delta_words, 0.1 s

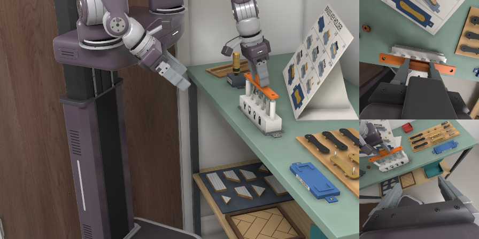R -14 508 1338, 70 71 7, 8 3 -100, 94. L 220 599 1542, 22 97 8, 28 2 -96, 49. Base. Camera 737, -2 43 90, 100 4 0

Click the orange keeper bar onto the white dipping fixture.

R right 0 tipaway 0 L down 6 tipaway 0 close 10 B500500500
